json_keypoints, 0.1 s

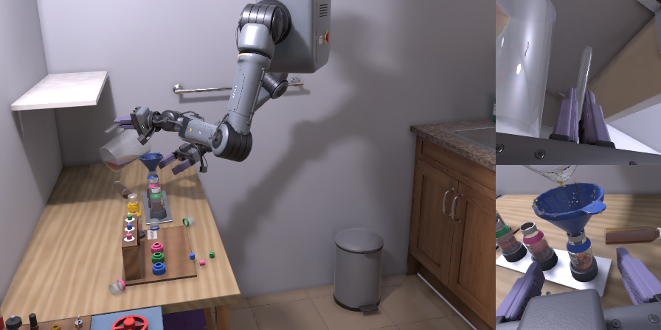R 506 -14 107, 50 81 -31, 85 -53 0, 94. L 589 157 322, 100 -4 -8, 9 34 94, 9. Base. Camera -384 1643 717, 31 -90 -31, -95 -31 -3
{"right": {"points": [445.7, -111.1, 143.7, 457.7, 16.0, 107.0, 554.5, -44.2, 107.1]}, "left": {"points": [469.4, 161.5, 331.0, 590.2, 161.7, 335.2, 587.6, 151.8, 307.8]}, "base": [0.0, 0.0, 0.000]}

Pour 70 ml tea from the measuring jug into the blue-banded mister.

{"right": {"points": [446.0, -111.1, 143.8, 457.9, 16.0, 107.1, 554.7, -44.2, 107.2]}, "left": {"points": [469.1, 160.2, 332.2, 589.5, 158.9, 332.8, 587.9, 152.3, 314.0]}, "base": [-0.1, -0.2, 0.000]}
